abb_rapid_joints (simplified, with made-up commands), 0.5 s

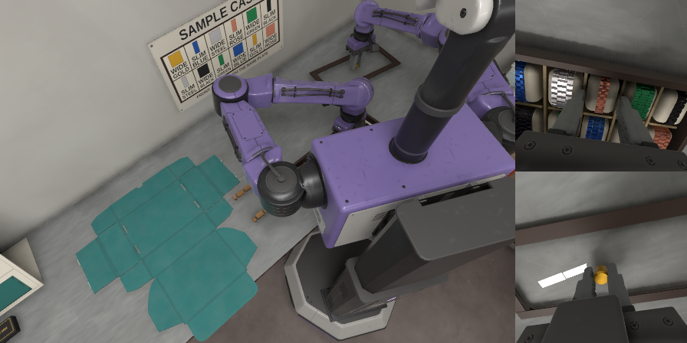R joints 97 20 60 47 -39 -90 34, 664 -223 30, 0 0 -100, 25 -97 0, 21. L joints 95 17 82 121 -59 -99 -19, 304 -27 58, 0 0 -100, 45 -89 0, 47. Torso joints 656. Base. Camera -203 307 846, 51 -3 -86, -23 -97 -10
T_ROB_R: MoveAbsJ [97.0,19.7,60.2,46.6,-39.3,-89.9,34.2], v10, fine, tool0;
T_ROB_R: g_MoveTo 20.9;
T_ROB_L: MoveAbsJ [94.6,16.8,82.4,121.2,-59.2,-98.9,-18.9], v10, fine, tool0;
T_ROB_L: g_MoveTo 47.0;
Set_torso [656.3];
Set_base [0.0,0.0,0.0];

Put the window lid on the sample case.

T_ROB_R: MoveAbsJ [104.4,21.5,59.8,51.3,-34.9,-95.9,38.6], v100, fine, tool0;
T_ROB_R: g_MoveTo 0.4;
T_ROB_L: MoveAbsJ [99.4,22.7,85.1,124.2,-52.3,-101.2,-21.1], v80, fine, tool0;
